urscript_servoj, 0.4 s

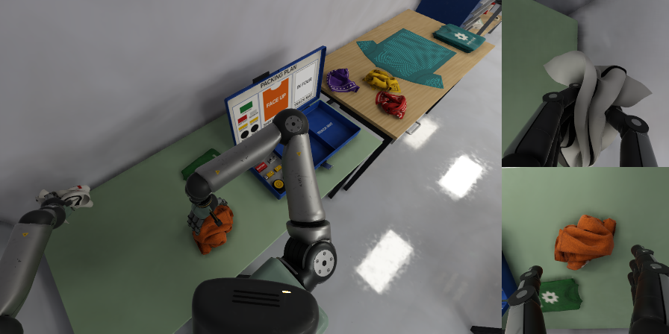R joints 127 31 -113 126 -70 24 92, 418 -123 211, -1 -1 -100, -2 100 -1, 126, tips 0 -75 145, 23 74 147, 0 74 147, -23 74 147. L joints 106 30 -122 67 -42 -12 -51, 843 296 196, 70 11 -70, 71 -5 70, 6, tips 0 19 144, 23 3 145, 0 -4 147, -23 -2 146. Torso joints 703. Base. Camera 107 -30 1053, 38 -36 -85, -66 -75 3
servoj([2.2114, 0.5334, -1.9684, 2.1922, -1.2187, 0.4163, 1.5988]) # right
rq_move(0) # right
set_thumb([0.000, -0.075, 0.145]) # right
set_index([0.023, 0.074, 0.147]) # right
set_middle([0.000, 0.074, 0.147]) # right
set_ring([-0.023, 0.074, 0.147]) # right
servoj([1.8517, 0.5212, -2.1319, 1.1748, -0.7404, -0.2176, -0.8820]) # left
rq_move(243) # left
set_thumb([0.000, 0.019, 0.144]) # left
set_index([0.023, 0.003, 0.145]) # left
set_middle([0.000, -0.004, 0.147]) # left
set_ring([-0.023, -0.002, 0.146]) # left
set_torso([0.703])
set_base([0.000, 0.000, 0.0000])

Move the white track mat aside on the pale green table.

servoj([1.8341, 0.5170, -2.1353, 1.1585, -0.7266, -0.2069, -0.8960]) # left
rq_move(255) # left
set_thumb([0.000, -0.001, 0.136]) # left
set_index([0.023, 0.011, 0.141]) # left
set_middle([0.000, 0.010, 0.141]) # left
set_ring([-0.023, 0.006, 0.141]) # left
set_base([0.000, 0.000, 0.0001])
